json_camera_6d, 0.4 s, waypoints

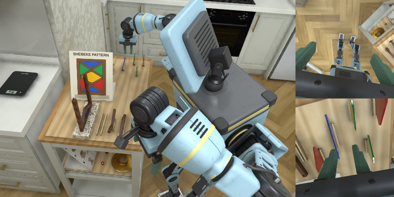R -136 -323 1591, -4 71 70, 100 8 -3, 30. L -6 163 678, -5 70 71, -44 -65 61, 110. Base. Camera 1919, 4 -70 -71
{"right": {"position": [-0.136, -0.323, 1.591], "rotation": [0.078, -0.701, 0.709, 0.996, 0.083, -0.028], "gripper": 0.030}, "left": {"position": [-0.006, 0.163, 0.678], "rotation": [-0.895, 0.283, -0.345, -0.443, -0.653, 0.615], "gripper": 0.110}, "base": [0.000, 0.000, 0.000]}

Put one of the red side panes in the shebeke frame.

{"right": {"position": [-0.035, -0.295, 1.651], "rotation": [0.080, -0.707, 0.703, 0.996, 0.083, -0.030], "gripper": 0.030}, "left": {"position": [-0.006, 0.163, 0.678], "rotation": [-0.895, 0.283, -0.345, -0.443, -0.653, 0.615], "gripper": 0.110}, "base": [0.000, 0.000, 0.000]}
